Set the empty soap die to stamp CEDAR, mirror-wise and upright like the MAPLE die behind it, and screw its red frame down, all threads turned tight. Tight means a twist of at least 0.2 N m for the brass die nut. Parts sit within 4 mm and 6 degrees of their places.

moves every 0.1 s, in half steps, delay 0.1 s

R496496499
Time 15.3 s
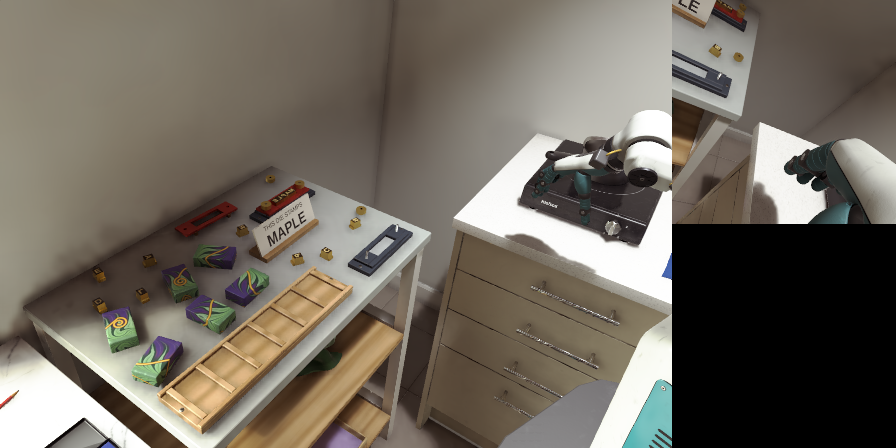C535 R621644479500600500444500583096t515488623i521606624m504606625r487607622l472604602e699614413

R496492499
R497480500e492514501
R497462500e483520502
R496446499e476516504
R497436498e472506506
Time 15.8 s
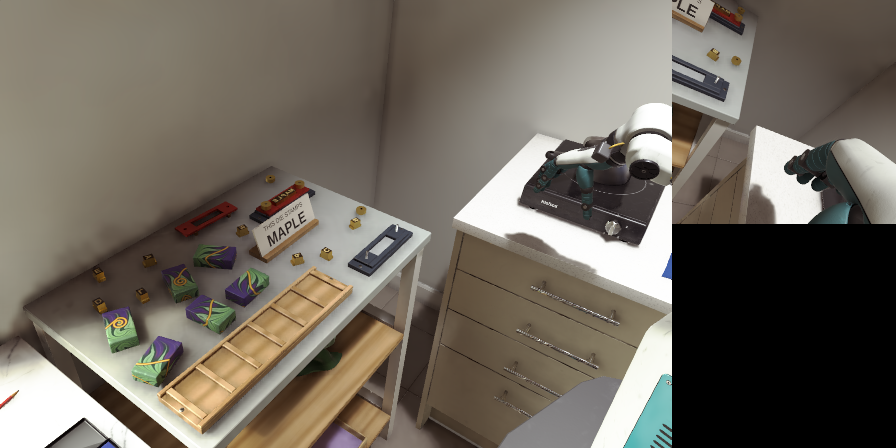C535 R621639479500600500444500583096t515488623i521606624m504606625r487607622l472604602e698616414

R497444498e476494504
R497446500e483482502
R496454499e487474500
R496452499e490468500
R496452499e491466498
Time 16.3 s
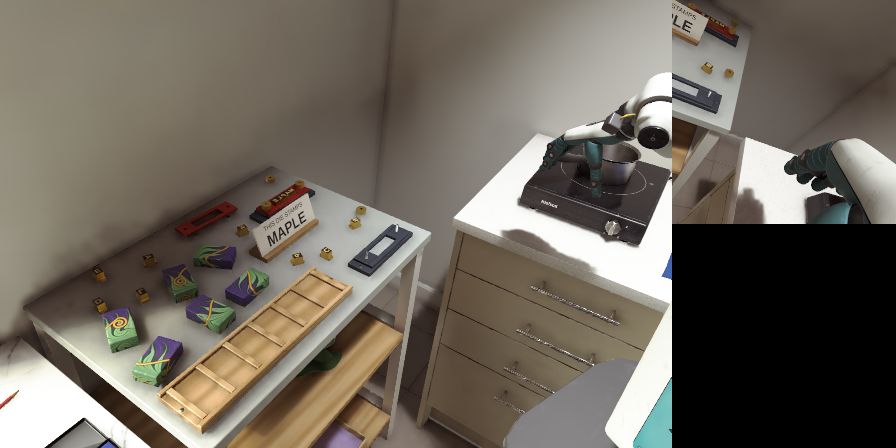C535 R621627479500600500444500583096t515488623i521606624m504606625r487607622l472604602e692615415

R497450500e493460499
R496450499e496458499
R496458499e501456496
R496470499e505462494
hold
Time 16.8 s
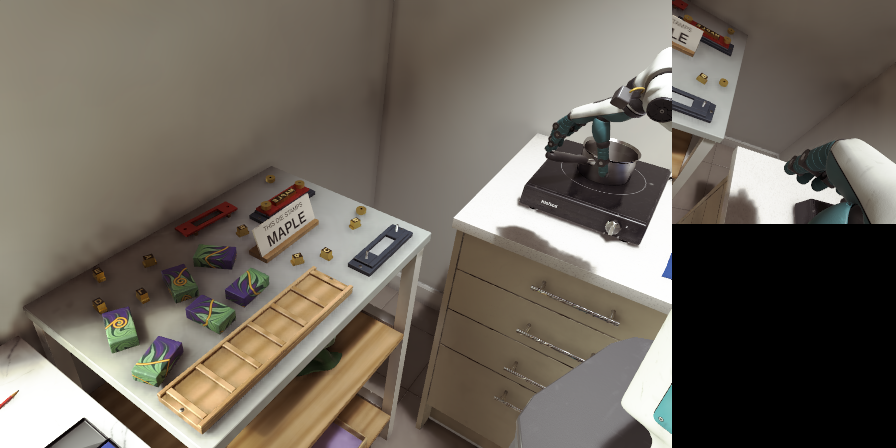C535 R621616479500600500444500583096t515488623i521606624m504606625r487607622l472604602e690607415

hold
hold
hold
hold
hold
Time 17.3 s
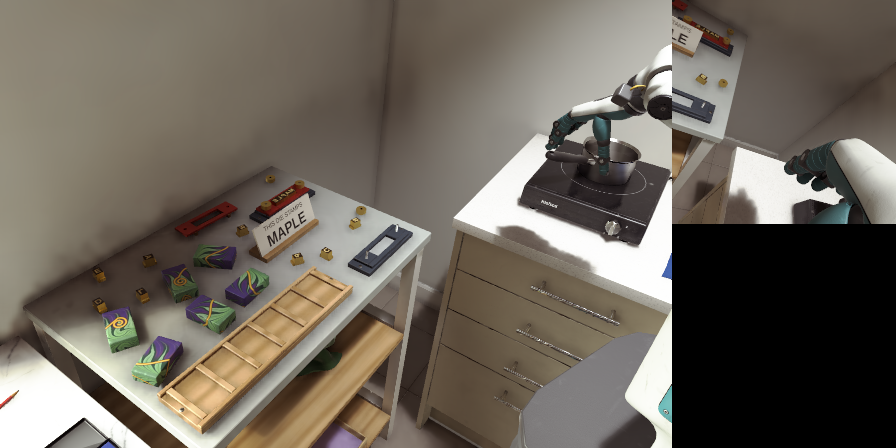C535 R621616479500600500444500583096t515488623i521606624m504606625r487607622l472604602e690605414

Ri499500500m500496500
Ri497500500m500476497r500484501l500495502
Ri496500500m501450480r500456492l502471507
Ri495500500m502446456r502439465l506443491
Rm502467457r503454448l507443463
Rm501489475l504469455
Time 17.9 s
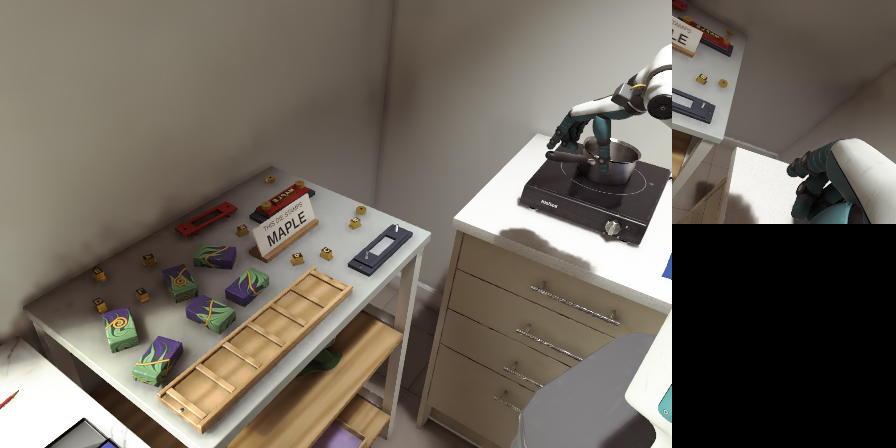C535 R621616479500600500444500583077t515488623i517605624m505555603r488559611l474571608e690605414

Rm500498493l501493468
Rm500499495l500500490
Rr500501495l501500495
Rr500501496
Rr500500498l500500498
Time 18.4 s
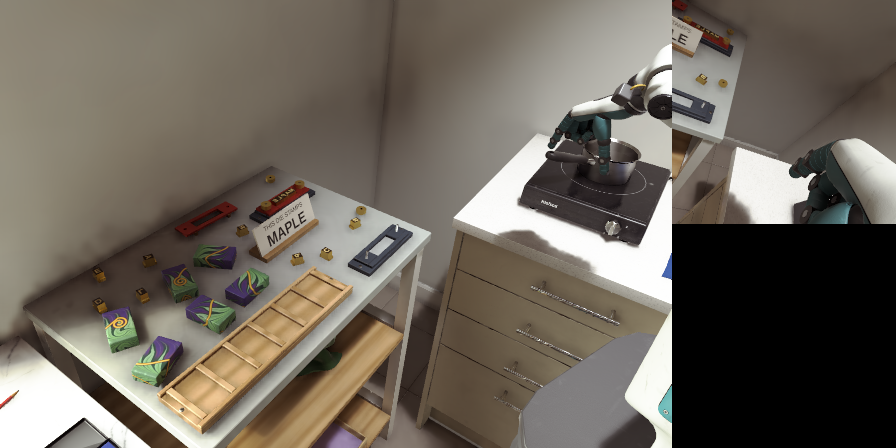C535 R621615479500600500444500583072t515488623i515605624m506544575r490540569l479538562e690605414

Rr500500499
R497502498501502498500t500505502i500490502
R501524493502510497500t500512502i500483502l500501500
R507552485503520492500i500484501
R513580477505526491500t500512500i500489500
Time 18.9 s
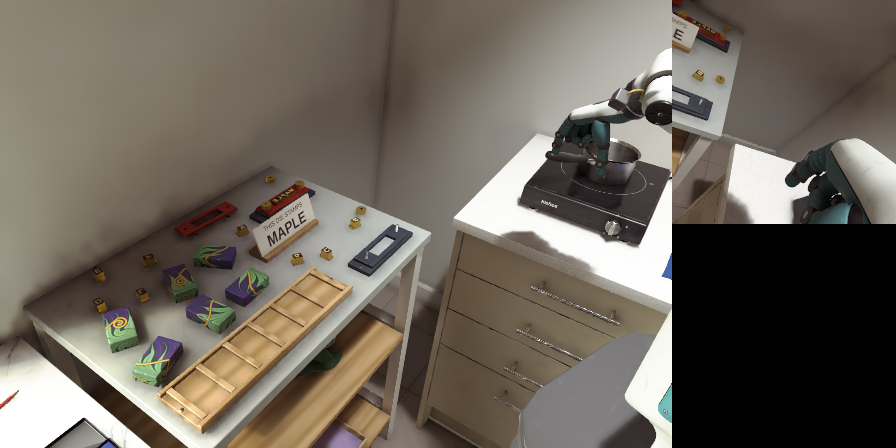C535 R621618478501600501448500585057t515496625i515592626m506544574r490540566l479539559e690606413

R517602472506528489500t500509500i500489500
R518614471506528489500t500509499i500489500
R518620471504530488500t500510500i500489500
R520620472504530488500t500510500i500495500
R521622471503528487500t500510500i500494500
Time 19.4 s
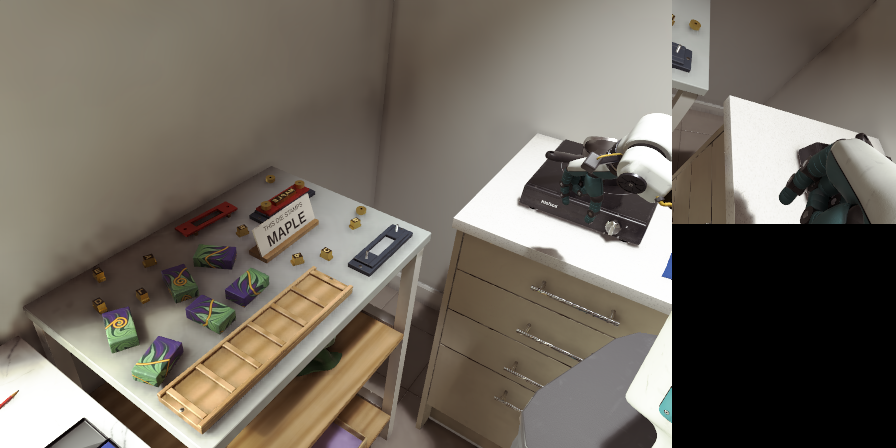C535 R626644472510599503469500595033t515511625i515575626m506544574r490540566l478539560e686626401

R521620471503528487500t500509500
R520616472503528487500t500502499i500493499
R517600475503528487500t501515497i502482496m500500497r500500498l500500498
R513578480503526487500t500504499i500496499m501500500r499500500l501500500
R506544489502518491500t501512498i501492498m500500498r500500498l501500499
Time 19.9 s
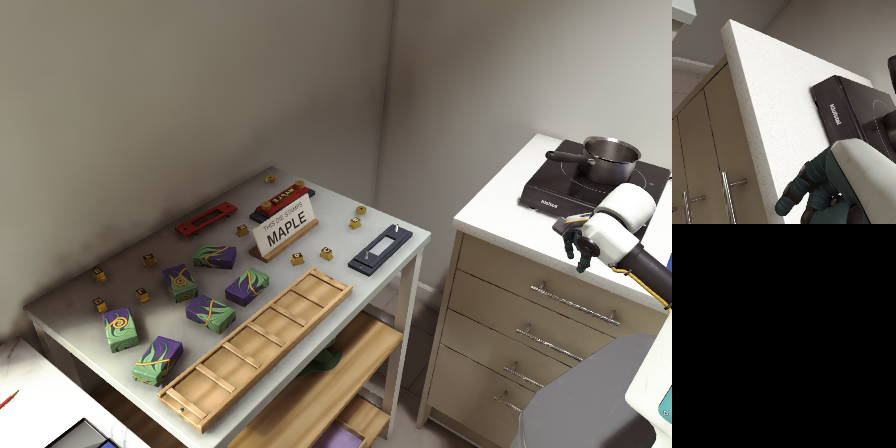C535 R632671466520598502491500600011t516526623i516561624m506544573r490540565l478539559e668647379

R501518496t499495501i498511502m500500502r500500501l500500501
Ri499509502
hold
hold
hold
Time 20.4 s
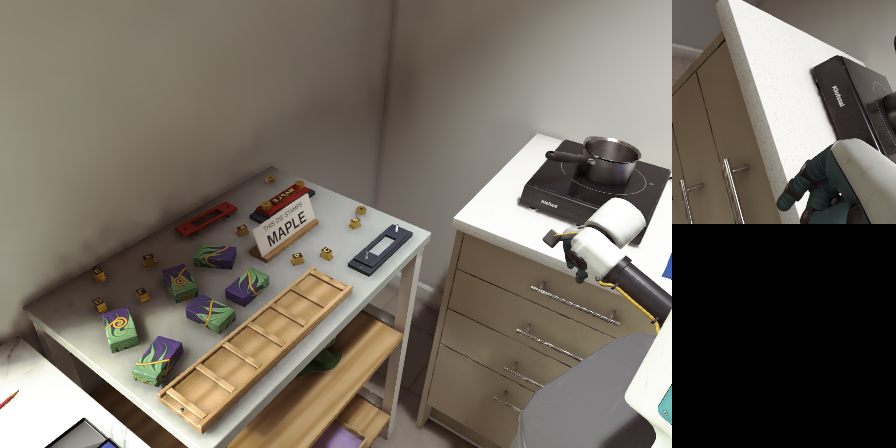C535 R633675465523597501497500600019t515523624i515570626m506544574r490540566l478539559e663650374

hold
R496494499
R496492499
hold
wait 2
B501499502
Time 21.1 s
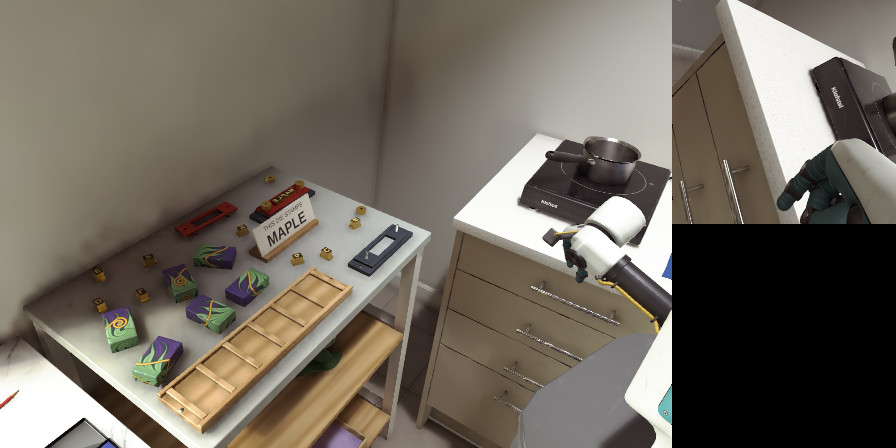C535 R632674465522597501497500600019t515523624i515570626m506544574r490540566l478539559e662650375

B503497509
B506494519
B510490531
B515487542
B519484552
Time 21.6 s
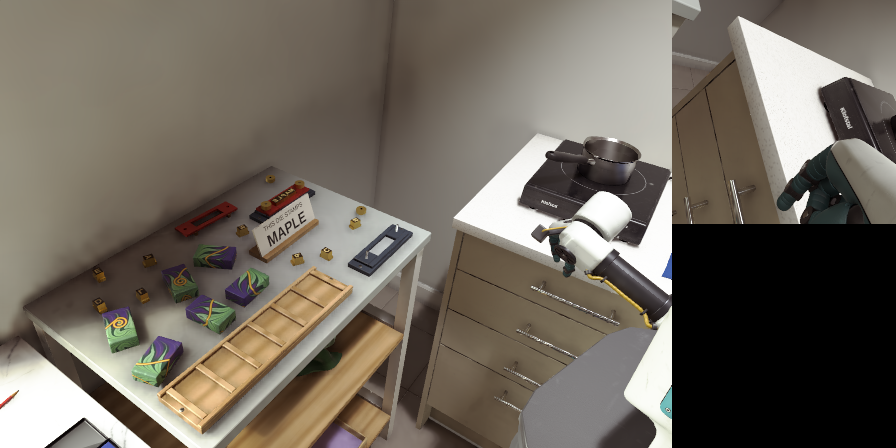C535 R625674470522597503491500600019t515523624i515570626m506544574r490540566l478539559e661650381

B522481561
B524479568
B526478574
B528477579
B529476582
